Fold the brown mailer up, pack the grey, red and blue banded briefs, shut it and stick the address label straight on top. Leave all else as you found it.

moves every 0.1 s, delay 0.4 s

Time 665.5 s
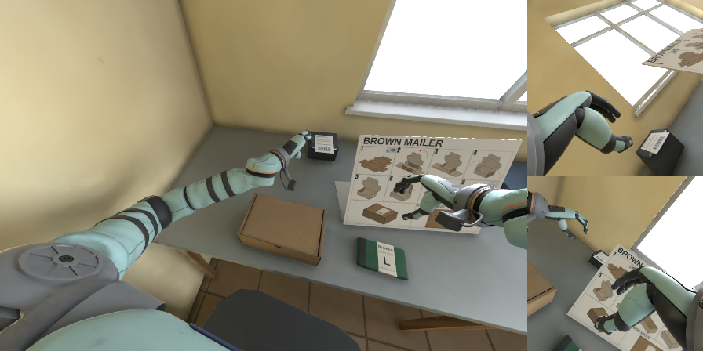C550 R577592306481597516514486598052t512507604i518572606m503572605e626585225 L532602364551564557457577453036t513485604i518437605m504437605e430603304 E521544

hold
hold
hold
hold
R499500503
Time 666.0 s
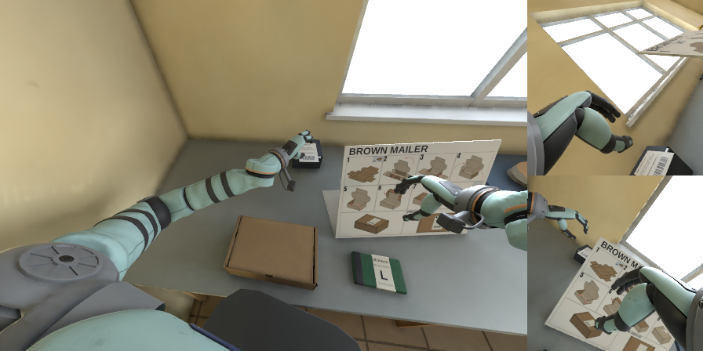C550 R576592305481597516514487598052t512507604i518572606m503572605e627585223 L532602363551564557457577452036t513485604i518437605m504437605e429603302 E521544

hold
L499498498
Le499497502
hold
hold
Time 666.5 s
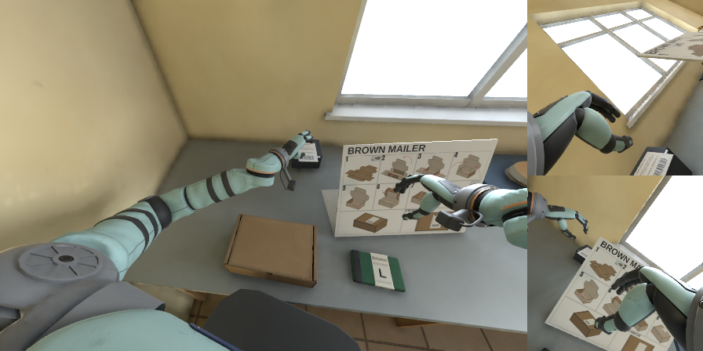C549 R576592306481597516514486598052t512507604i518572606m503572605e626585225 L532602364551564557457577453036t513485604i518437605m504437605e430603304 E521544

Le497490508
Le493476518
Le492466523
Le495462524
Le498461523
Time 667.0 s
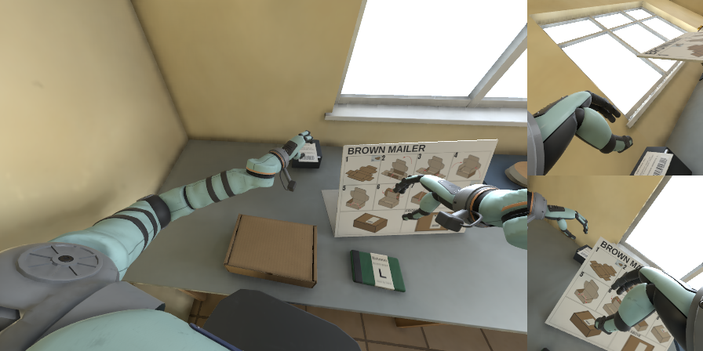C549 R576592306481597516514486598052t512507604i518572606m503572605e626585226 L532602364551564557457577453036t513485604i518437605m504437605e429602305 E521544

Le502460521
L500498499e505459519
Le507463515
hold
L499498499
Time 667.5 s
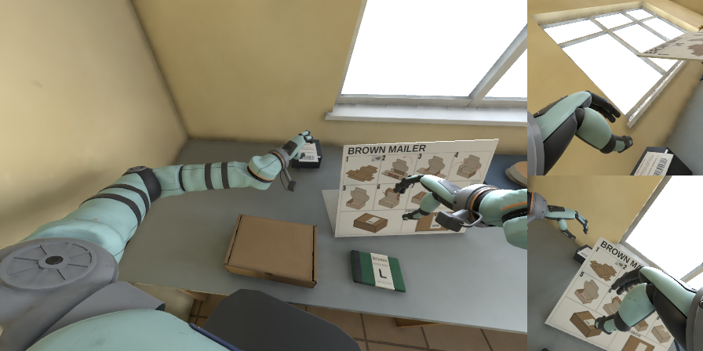C549 R576592306481597516514486598052t512507604i518572606m503572605e626585225 L532601364551564558457577453036t513485604i518437605m504437605e426580318 E521544

hold
hold
L500501500i500501500m500501500
L505513504502500498500t500499500e509511499
L509526508503500496500t499500500e516522497
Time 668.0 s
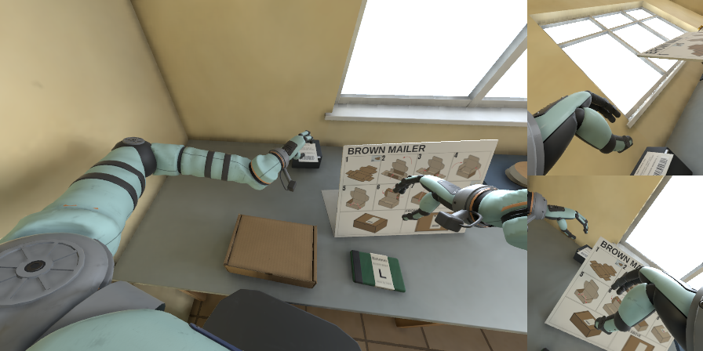C549 R576592306481597516514486598052t512507604i518572606m503572605e626586225 L532602364551564557457577453036t513485604i518437605m504437605e428571322 E521544

L511532510504500496500t500495500i500503500m500502500e519528494
L511533510504500496500t500498500i500501500e521529492
L511533509504501496500t500495499i500504499m500502499e523528491
L510530508504501496500t500501500i500499500m499500500e523525491
L506518505503500497500t500501500i500499500
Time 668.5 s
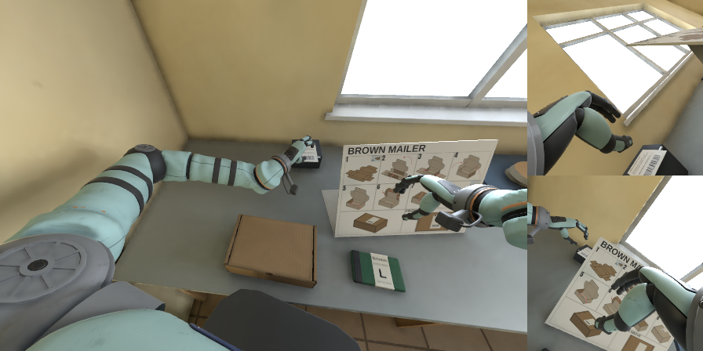C549 R576592306481597516514486598052t512507604i518572606m503572605e626585225 L535610367554560559460580455034t513484604i518438605m504438605e431576321 E521544

L501505501m500499500
hold
hold
L500506504
L501514510500500501500
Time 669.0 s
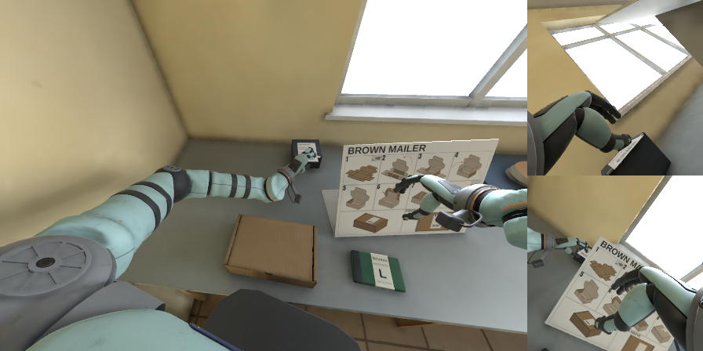C549 R576592306481597516514486598052t512507604i518572606m503572605e626585225 L540624371558553562464585461030t513482604i518439605m503439605e441589317 E521544

L501516513m500501500
L500514513t500498500i500502500m500502500
L500511515500499500500t500496500m500501500
L500507517t501486497i500509498m500504499
L499502511t500497500i500502500m500501500
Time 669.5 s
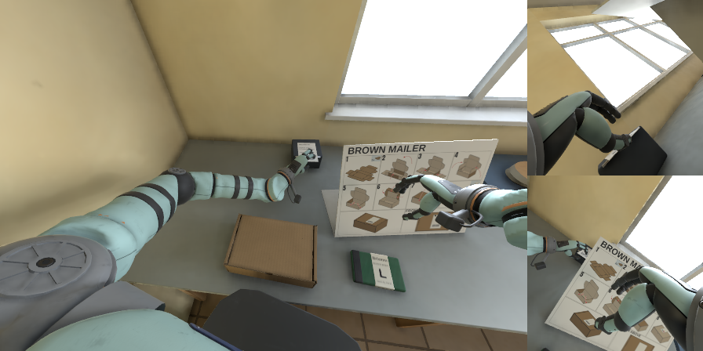C549 R576592306481597516514486598052t512507604i518572606m503572605e626585225 L540628375557553562464585461031t513482604i518439605m503439605e444591316 E521544

L499499503t501490498i500507499m500504500
Lt499507502i500496501m500499501
hold
Lt499505501i500498501m500501500
Lm500502500
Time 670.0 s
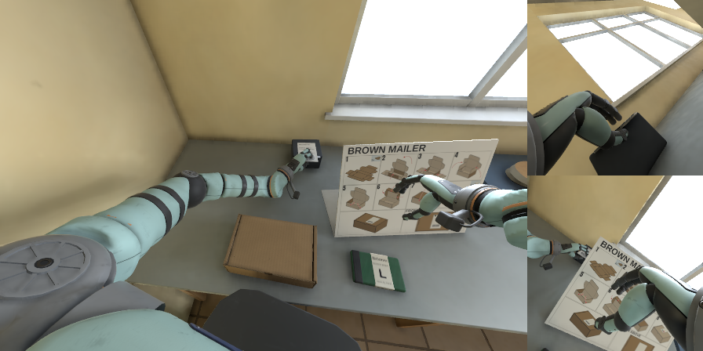C549 R576592306481597516514486598052t512507604i518572606m503572605e626585225 L540634382557553563464585461019t513474603i518445605m504442604e451592315 E521544

Lt500496500i500502500
Lt501496499i500502499
Lt501485496i500509498m500504499
Lt500499500i500501500m500501500
Lt501491498i500506499m500503499
Lt500506502i500498501m500501501
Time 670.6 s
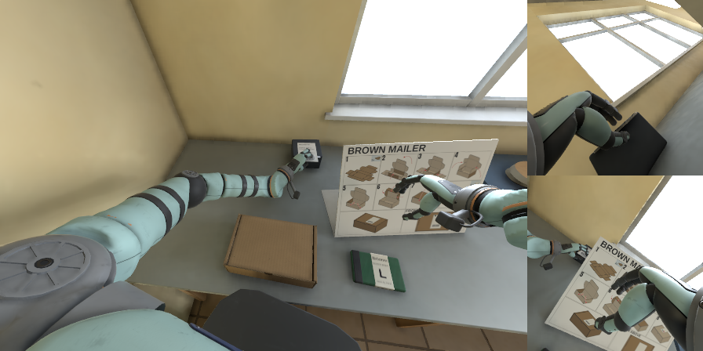C549 R576592306481597516514486598052t512507604i518572606m503572605e626585225 L540634382557553563464585461019t513476604i517444605m504444605e451592315 E521544

Lt500498500i500502500m500502500
Lt499504502i500499501
Lt500497499i500502499
Lt501487495i500508497m500505498
Lt500499500i500501500m500502500
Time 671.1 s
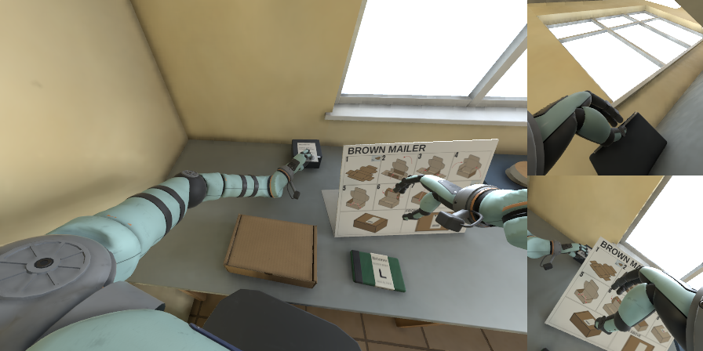C549 R576592306481597516514486598052t512507604i518572606m503572605e626585225 L540634382557553563464585461010t513470603i518449605m504446605e451592315 E521544

Lt500505502i500497502m500499501
Lt501492497i500505498m500501499
Lt503476487i499516492m500507496
L500498499t504471483i499519490m500510495
Lt503476486i499517491m500506497
Lt504474485i500520490m501508497
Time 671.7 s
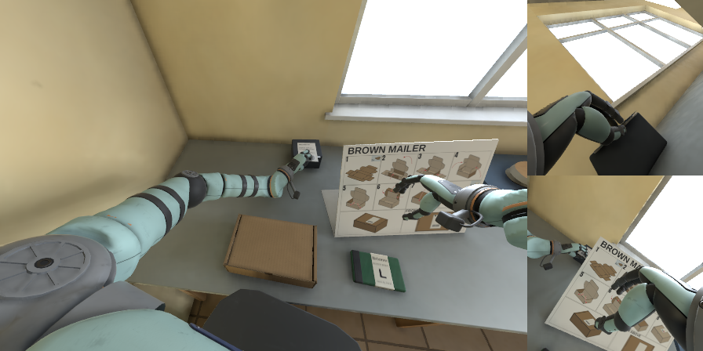C549 R576592306481597516514486598052t512507604i518572606m503572605e626585225 L540633382557553563464585461006t513468604i518451605m504449605e451592315 E521544

Lt505473482i499522488m501509496
Lt505472482i499523488m501510496
hold
Lt504472481
hold
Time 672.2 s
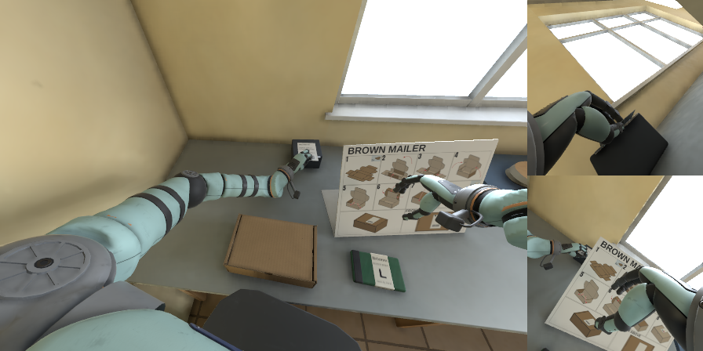C549 R576592306481597516514486598052t512507604i518572606m503572605e626585225 L540633382557553563464585461000t513462601i518453604m503452603e452592315 E521544

hold
L500499494
L500498489499501501500
L500495485
L498491484e490496503
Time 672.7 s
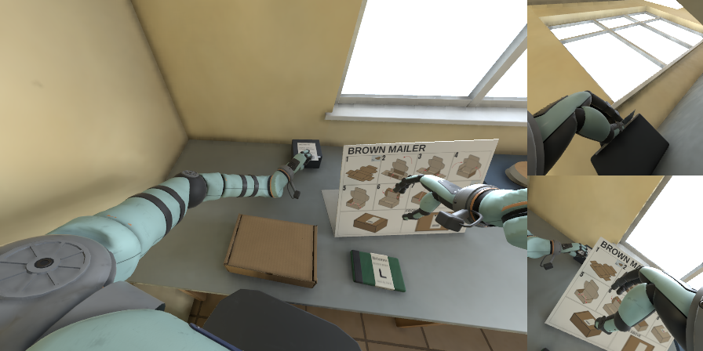C549 R576592306481597516514486598052t512507604i518572606m503572605e626585226 L540633382557552563465585461000t514462602i517453604m504453603e452592316 E521544

L498490486
L498490490t504473482m500510494
L499483494
L500473498t504475484i499522487m499511494
L500469500
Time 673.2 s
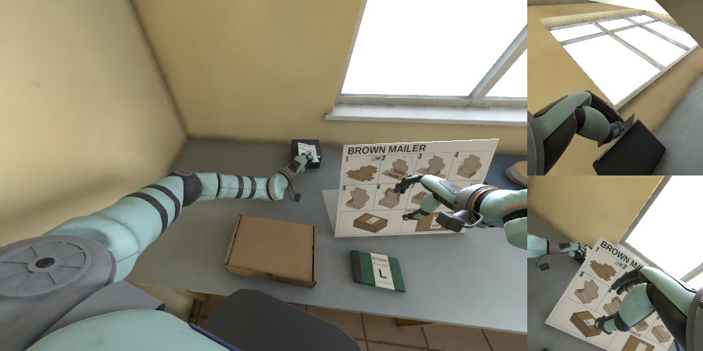C549 R576592306481597516514486598052t512507604i518572606m503572605e626585225 L540630377557553563464585461000t514461601i517454604m505453603e448592316 E521544

L499468502e494482508
L500468504e496481509
L500469506e497483508
L500470508e497483507
L500471507e499482507
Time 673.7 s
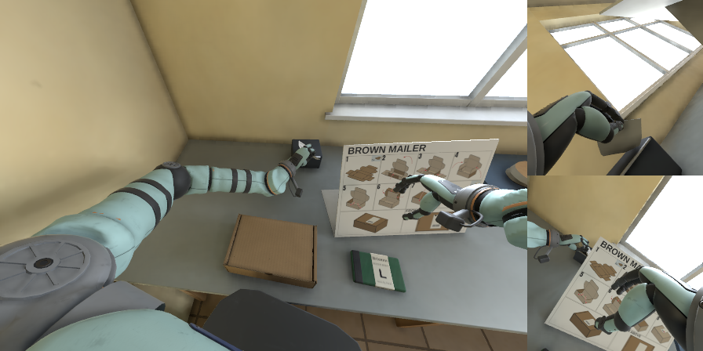C549 R576592306481597516514486598052t512507604i518572606m503572605e626585225 L540619375557554562464584460000t513460601i518454604m502454603e442587318 E521544

L500482504e500490504
Lt504476485
L499497499
hold
hold
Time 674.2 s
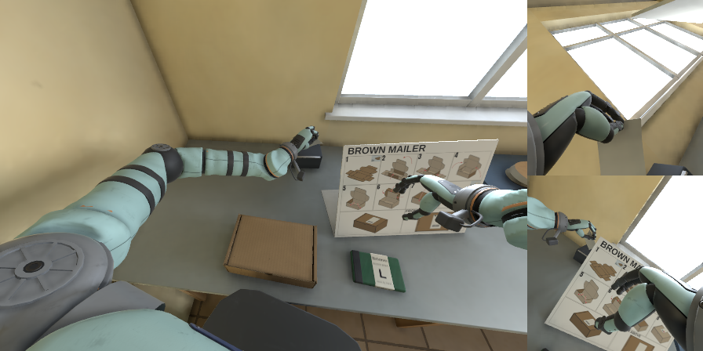C549 R576592306481597516514486598052t512507604i518572606m503572605e626585225 L541603379557554562464584461000t513460601i518454604m502454603e440576323 E521544

B494499504
B483496512
B470493521
B460491528
L498494493 B451489534
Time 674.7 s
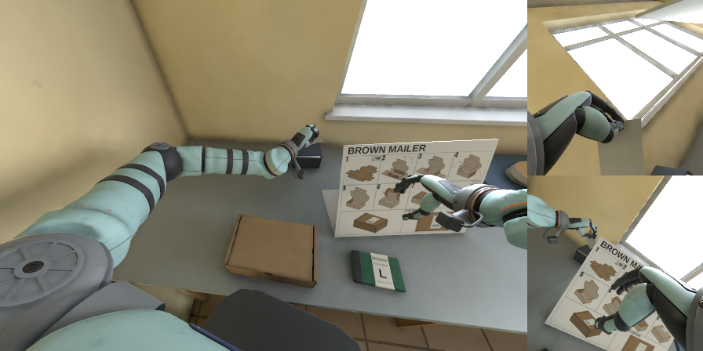C550 R576592306481597516514486598052t512507604i518572606m503572605e626585225 L541603379557554562464584461000t514460601i518454604m502454603e439576323 E521544

Lt503476485m502511493 B444487539
B440486542
B439486543
B441486542
B444486539
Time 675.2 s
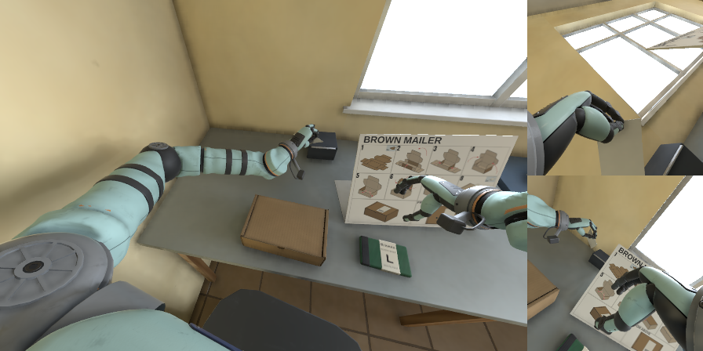C550 R576592305481597516514486598052t512507604i518572606m503572605e627585225 L540603378557553562464585461000t513460601i518454604m501454603e439576322 E521544

B450488535
Lt502477486i498523486 B459491529
B470493521
B481496513
hold
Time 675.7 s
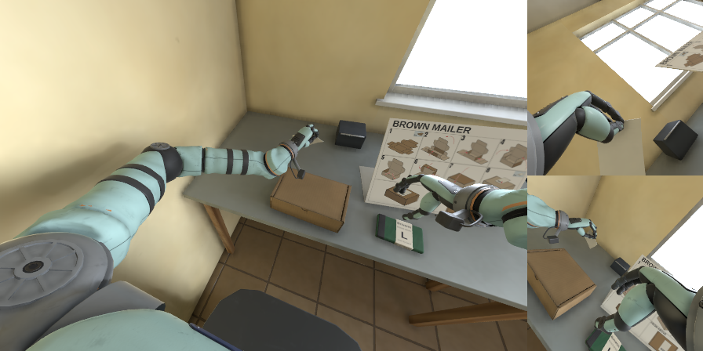C549 R577592306481597516514486598052t512507604i518572606m503572605e627585227 L541603379557553562464585461000t513460601i518454604m501454603e442576327 E521544

hold
hold
Lm503512493
hold
hold
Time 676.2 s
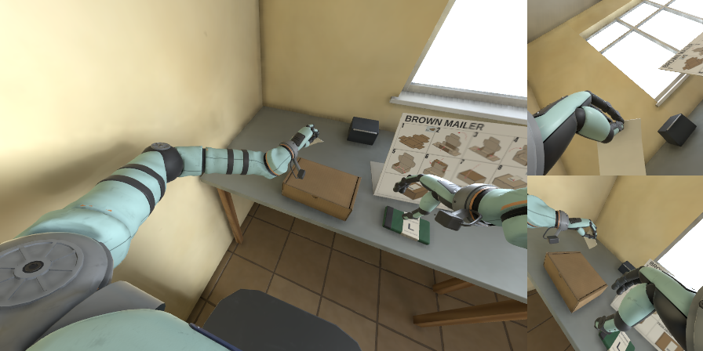C549 R577592307481597517514486598052t512507604i518572606m503572605e626586227 L541603380557553562464585461000t513460601i518454604m501454603e440577324 E521544

Lt501477486m498510494
hold
hold
Lm501512492
hold
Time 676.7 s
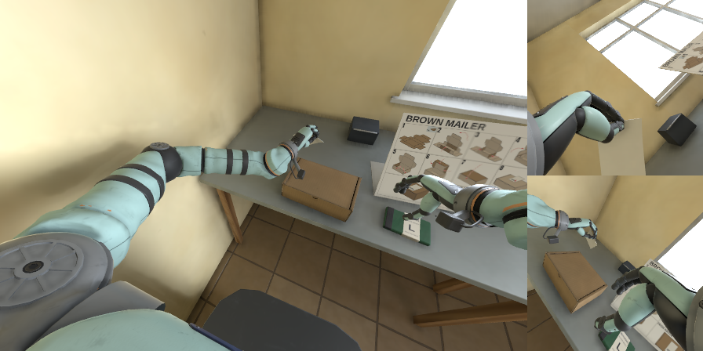C549 R576592306481597516514486598052t512507604i518572606m503572605e626585226 L541603379557553562464585461000t514461601i518455604m507454603e439576323 E521544

Le498518493
Le497534485
L499499499e500538481
Le503536480
Le506535479
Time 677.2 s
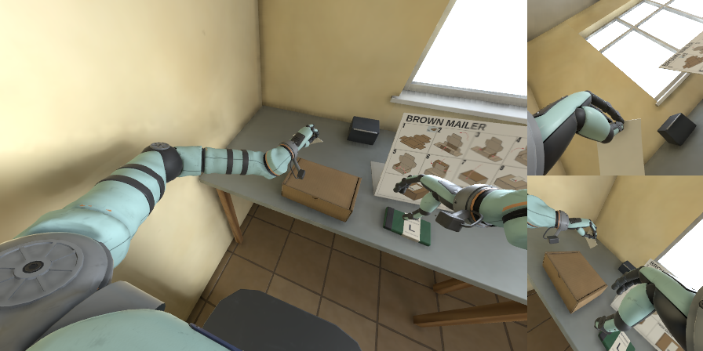C549 R576592306481597516514486598052t512507604i518572606m503572605e626585225 L541603379557553562464585461000t513461601i518454604m501455602e439576322 E521544

Le509533478
Le512529478
Lt502477487m503512492e513525479
L499498499e511517485
Le506508493
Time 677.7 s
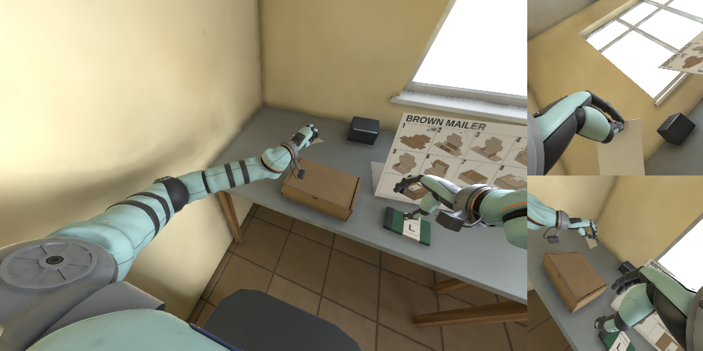C549 R576592306481597516514486598052t512507604i518572606m503572605e626585225 L541603379557554562463584460000t513461601i518454604m501455602e439595313 E521544

Lm499511493
hold
Lm498510494
R499499499
R499502499e507490499 L499497499
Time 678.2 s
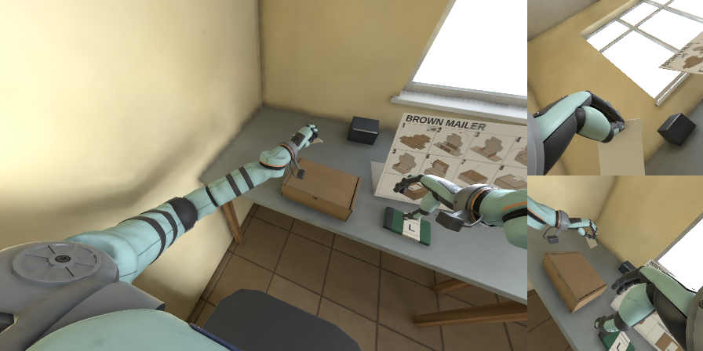C549 R576592306481597516514486598052t512507604i518572606m503572605e626585225 L541603379557554562464584461000t514461601i518455604m506454603e444605305 E521544

R499507499e513484498 Le497503507
R500511500e513487499 L499497499e496505510
R500513500e511492500 Le495506513
R500515500e510496501 Le495508514
R499514499e508499502 Le496508513
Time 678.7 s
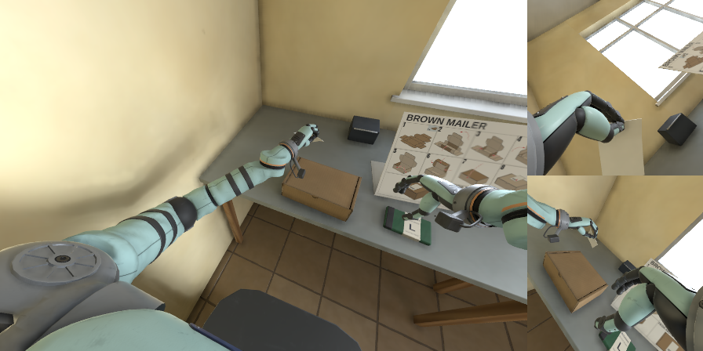C550 R576592306481597516514486598052t512507604i518572606m503572605e627582225 L540602379557554562464584461000t514461602i518455604m507454603e444604305 E521544

R499512499e507500502 L499498499e496508512
R499509499e505498502 L499498499e498506509
R499505498e504496501 L499499499e499505506
Re502493500
Lt502476486m497511493
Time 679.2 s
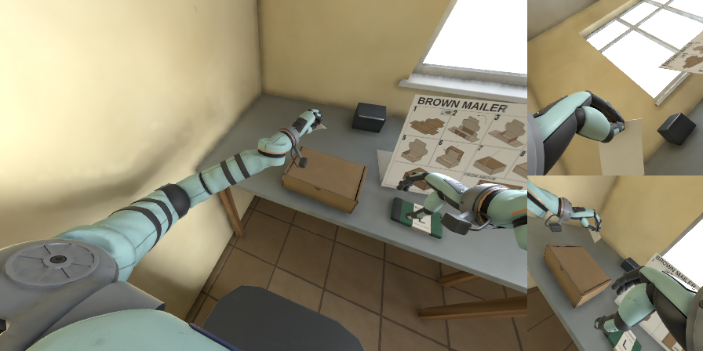C552 R575591301481597516514486598052t512507604i518572606m503572605e632569220 L539592374557554562464584461000t514461602i518455604m507454603e439599306 E521544

R499498499
hold
hold
R506500518497487500500t500502500i500498500m500498500 L502495481495505496500
R513501537495474501500t501506500i500497500 L504491462491510491500
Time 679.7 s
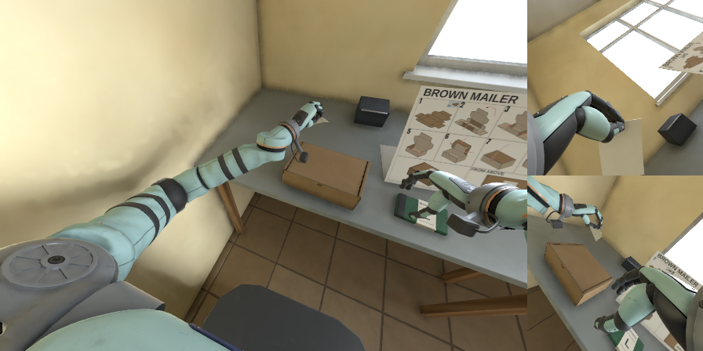C552 R574590300481597516514486598052t512507604i518572606m503572605e633563219 L538589373557553562464585461000t514461602i518455604m507454603e437597308 E521544

R515500543495470502500t501520498i500489499m500494499 L505490457489511489500
R515500545496470502500t500504500i500497500m500496500e488512541 L506490457488512489500t503476486m497512492
R513501547496470502500t500501500i500498500m500499500e480513552 L506492457489513489500
R508506548496471502500t500496501i500499500m500497501 L508497461489512489500
R495514546498480501500i500499500 L511512482492509492500
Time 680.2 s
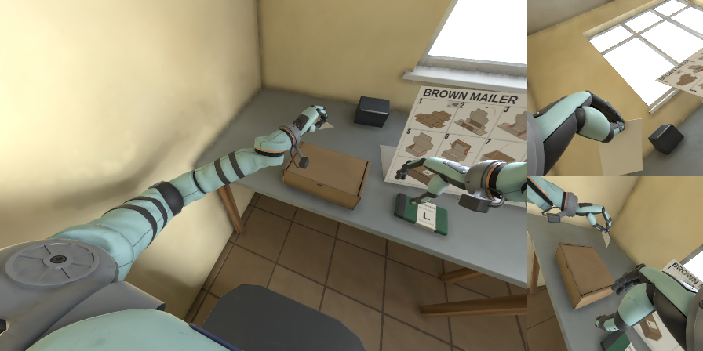C552 R578591310477597505489492599046t513511604i518569606m503570605e632563223 L540587362567553552467584456000t514461602i518455604m507454603e435599306 E521544

R484521540500490500500t500499500i500499500 L512526503496505496500
R486515523 L507519507
R494505506
hold
R500498498 L500498498500500500500
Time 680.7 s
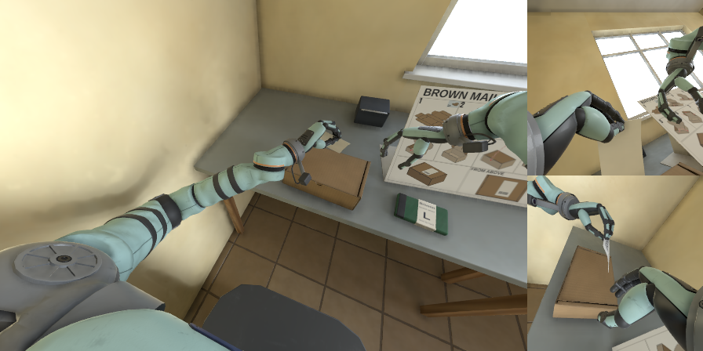C552 R580596335475596486445497583037t513515605i518564605m503565606e620568250 L546589346583547529472580447000t513461602i518455604m503455602e434604300 E521544

R500499499500500500500 L500499499
R499499500
hold
L499500499
L499506499
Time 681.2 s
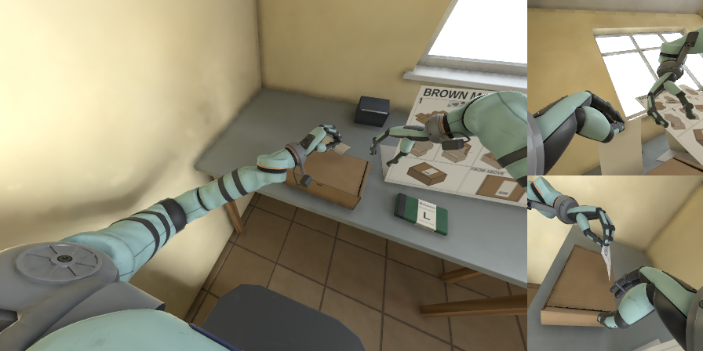C552 R578599339476596487444497582037t513514604i518564605m504564606e615570256 L547592347584547527472580447000t513461602i518455604m503455602e436607299 E521544

L498513498
L497514495
L495513491
L494513489
L494512489
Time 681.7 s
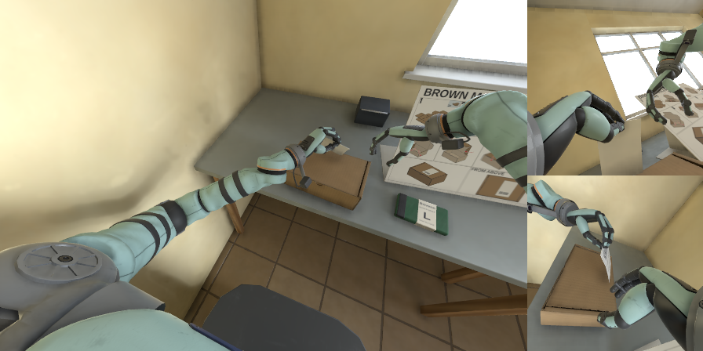C552 R578599339476596487443497582037t513514604i518564605m504564606e615570255 L547594347584547527472580447000t513461602i518455604m503455602e437607298 E521544

L494512489
L495514491
L496515493
L497514494
L498508496
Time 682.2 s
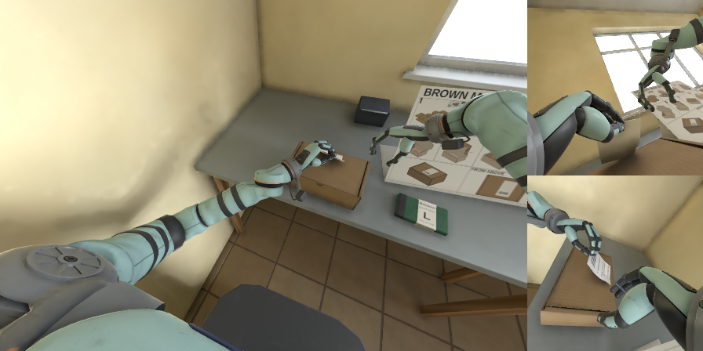C552 R578599339476596487443497582037t513514604i518564605m504564606e615570255 L545602342584547527472580447000t513462602i518455604m503455602e435613290 E521544

L499502498
hold
hold
R486502510
R473506521
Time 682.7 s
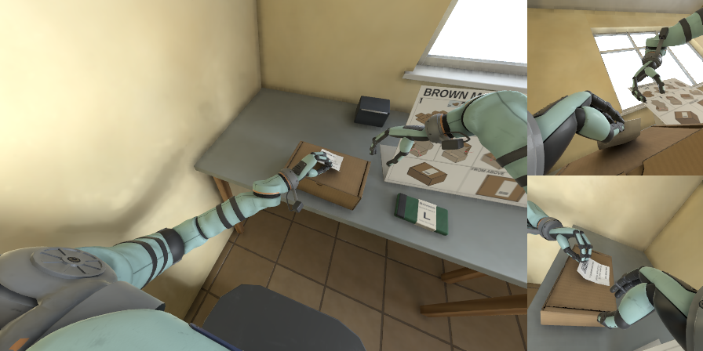C552 R578599339476596487443497582037t513514604i518564605m504564606e615570256 L543609340584547527472580447000t513462602i518455604m503455602e435618283 E521544

R468507525
R467507524500500499500
R468508523
R470512521
R473519517
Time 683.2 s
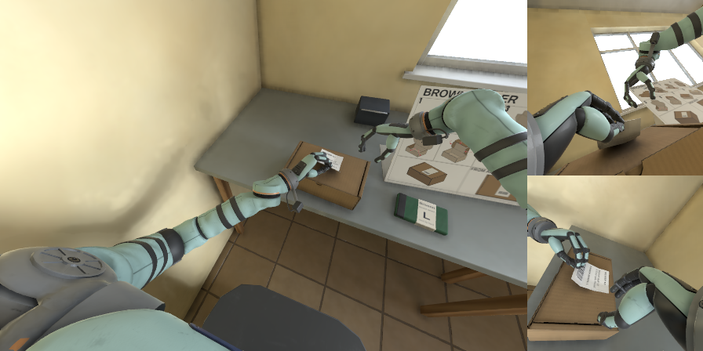C552 R570601345475596486443497582037t513514604i518564605m504564606e610570261 L543609340584547527472580447000t513462602i518455604m503455602e435618283 E521544

R476525513
R484523508
R492517503
R497509500
hold
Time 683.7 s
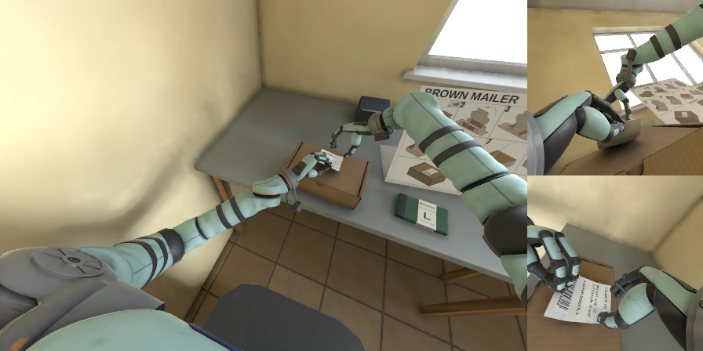C552 R554609356476596485443498582037t513514604i518564605m504564606e594571272 L543609339584547527472580447000t513462602i518455604m503455602e435618283 E521544

Rm500502501
hold
hold
R501503497m500503501
hold
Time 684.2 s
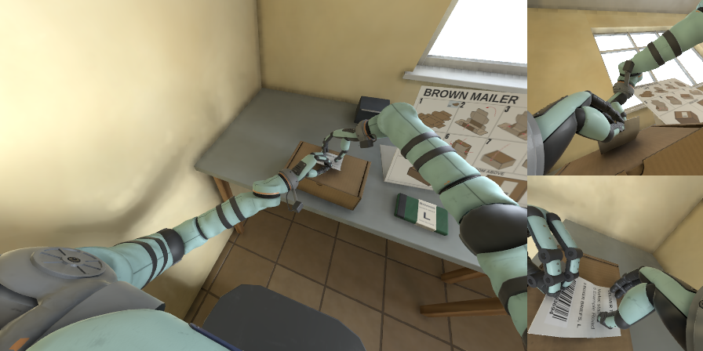C552 R551615358476596487443497582036t513514604i518564605m504563605e588574274 L543609340584547527473580447000t514462602i518455604m503456602e435618283 E521544

R500503498m499503502
R500504498m499503502
hold
hold
Rm499504503
hold
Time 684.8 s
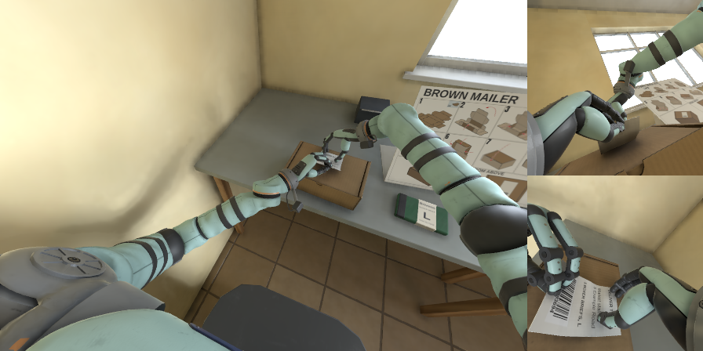C552 R551616358476596487443497582036t513514604i518564605m504563604e588574274 L543609340584547527473580447000t514462602i518455604m503456602e435618283 E521544

Rm499505503 Li498522486m501510494
hold
hold
Rm499506503 L500501499499498503500t501487494i499512494m498505497
L499503499498495506500t499500500i500499500m498501500e497496508
R500505498 L500503500496492510500t500501500i500499500m499499500
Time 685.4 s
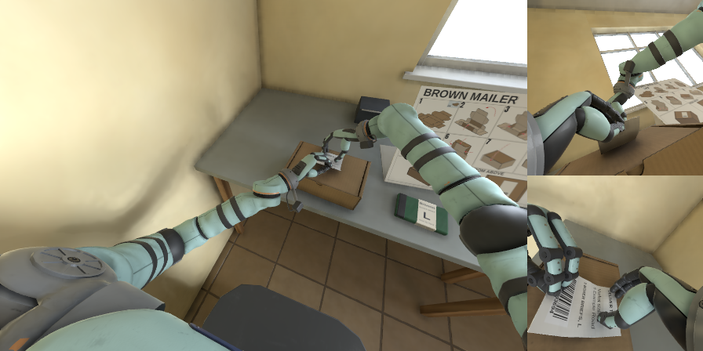C552 R551616359476596488443496582036t513514604i518564605m504563605e589574274 L543609340584547527473580447000t514462602i518455603m505455602e436618283 E521544

R500505498m499506502 L501502501495490513500t500499500
L501501501494489515500t500500499i500499500m500499500
L501501502493489517500
L502501502493490518500t499508500i500494501m499493501
L502500503492491519500i500495501m499494501
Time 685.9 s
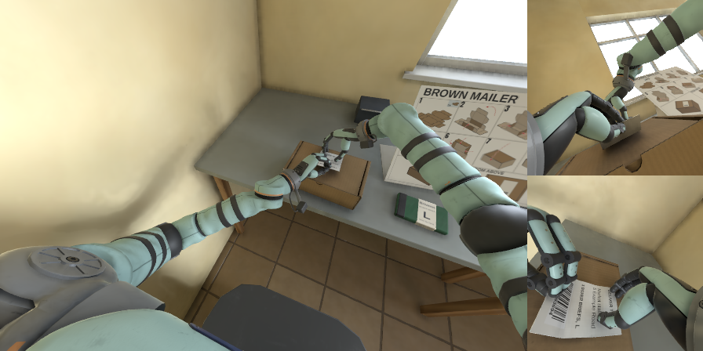C552 R551615359476596488443496582037t513514604i518564605m503564605e589574274 L543611340575557532469574441000t514464603i518454604m505455602e434616286 E521544

L502500503491492520500t497515502i500492501m499491502
Rm500505502 L502501504490493520500t496514502i500496500m499495501
L502501505489494520500t496515501i500495500m499495501e532489511
L502501505487496520500t495511501m500497501
L501501505485497518500i500497501m500497501
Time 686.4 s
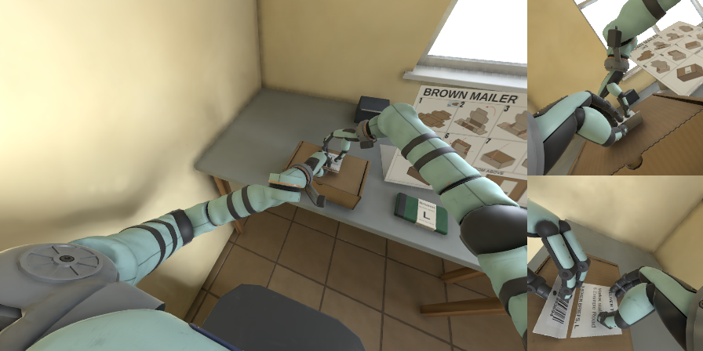C552 R551615359476596488443496582037t513514604i518564605m503565605e589574275 L543613341546582534461553425008t515469602i518448605m504448603e442612294 E521544

Rm499505503 L500500503484498516500e528484511
L499499503483499515500t496500500e523478516
L500499502483500513500t500495500e520477516
L500499501489500508500t502493500
Lt502494500
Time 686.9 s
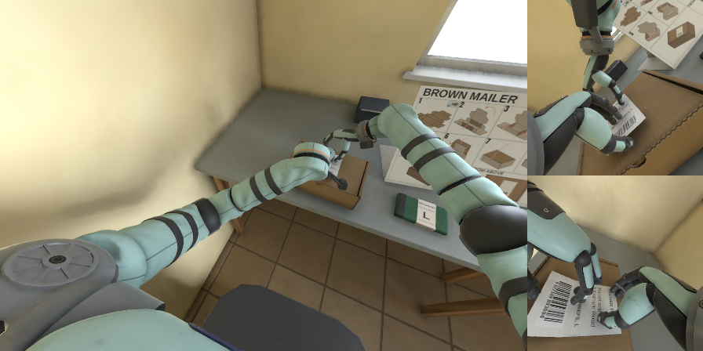C552 R551616359476596488443496582037t513514604i518564605m504565605e588574274 L543615342512598513454517413033t513487605i518442605m504442605e459607299 E521544

hold
hold
hold
hold
hold
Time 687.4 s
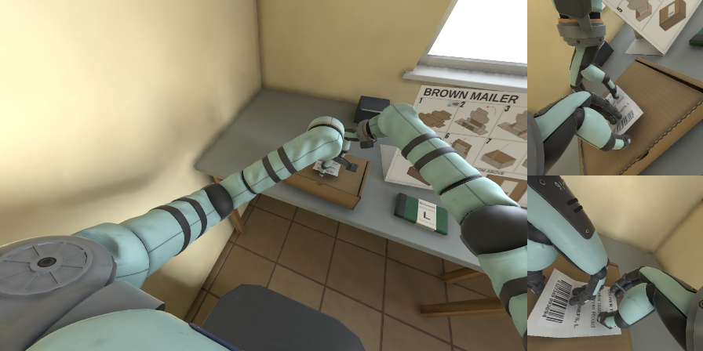C552 R551615358476596488443496582037t513514604i518564605m504564605e588574274 L543615342497600493454493412028t512482605i518442606m504441605e468598304 E521544

L500500501
Rm499506502
L500499500
hold
hold
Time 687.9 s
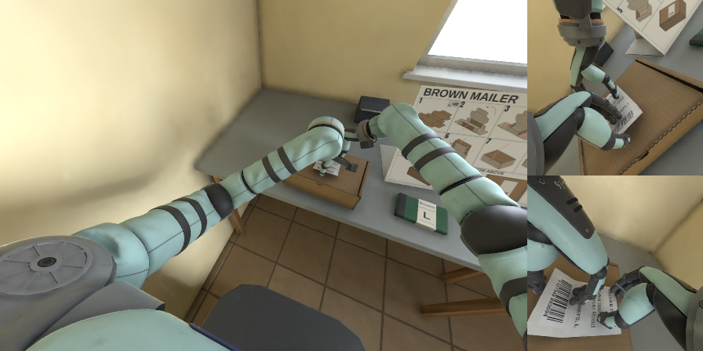C552 R551615358476596488443496582037t513514604i518564605m504564606e589574274 L543615343497600494454493412027t512481605i518442606m504441605e468599304 E521544

L498499501
L496499502
Rm498505502
hold
hold
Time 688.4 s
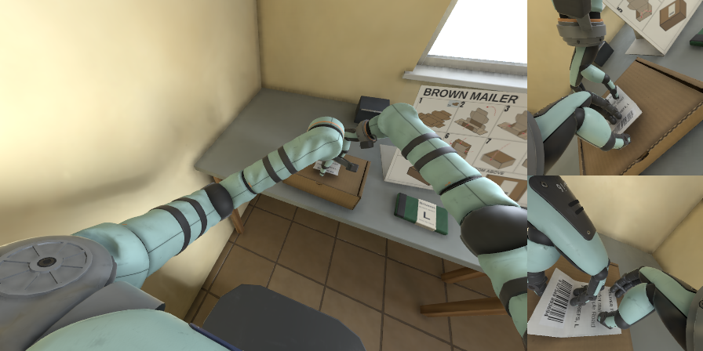C552 R551615358476596488443496582037t513514604i518564605m504564605e589574274 L543615343497600494454493412027t512481605i518442606m504441605e468598304 E521544

Rm499505502 L502500499
L505502499
L504501499
R500504498
hold
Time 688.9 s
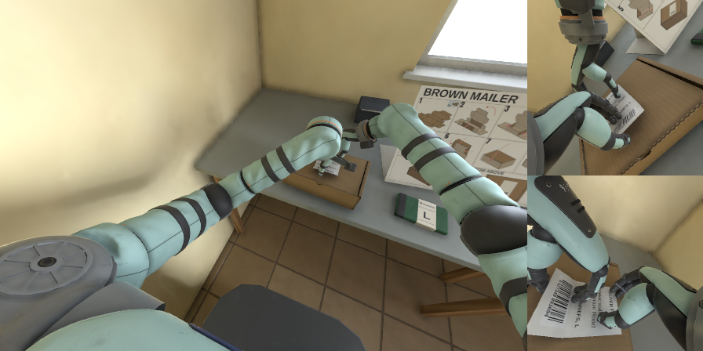C552 R551615358476596488443496582037t513514604i518564605m503564605e589574274 L542615343497600494454493412027t512481605i518442606m504441605e467599304 E521544

R500505499 Li499499500
hold
R500505498
hold
Lt500502500i500497500m500498500
